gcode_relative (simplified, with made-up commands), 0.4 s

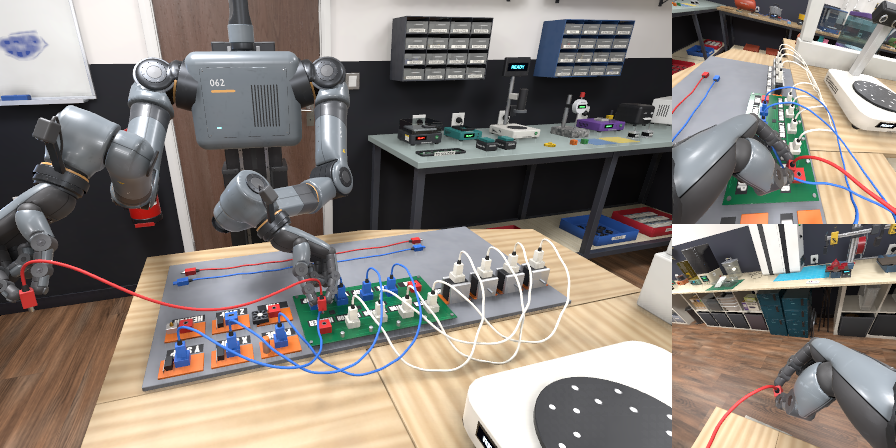R 723 -271 181, 64 26 -72, 12 -96 -25, 0, tips 12 35 123, 24 56 125, 6 45 64, -14 43 56. L 645 109 64, 71 4 -71, 28 -93 23, 0, tips 14 -35 123, 24 -58 125, 6 -45 63, -14 -43 56. Base. Camera 1190 36 444, -90 17 -41, 19 98 -1

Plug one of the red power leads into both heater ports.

T2 G91 G1 X-0.7 Y-5.2 Z-0.3
